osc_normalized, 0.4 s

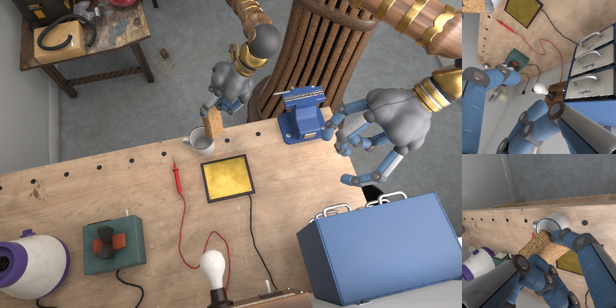R 621 -114 221, 38 -37 -85, 22 93 -30, 0, tips 0 32 116, 39 2 187, 0 -8 151, -39 2 186. L 681 266 446, 55 -37 -74, -45 62 -65, 0, tips 0 -35 117, 53 0 179, 0 3 155, -52 0 179. Camera 991 217 1047, -30 -22 -93, -54 84 -3

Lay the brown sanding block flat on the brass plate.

[0.000, 0.063, -0.049, 0.244, -0.056, -0.400, 1.00, 0.000, 0.000, 0.000, 0.000, 0.000, 0.000, 0.000, 0.000, 0.000, 0.000, 0.000, 0.000, 0.001, 0.001, -0.001, 0.000, 0.000, 0.000, 0.99, 0.000, 0.000, 0.000, 0.000, 0.000, 0.000, 0.000, 0.000, 0.000, 0.000, 0.000, 0.000]
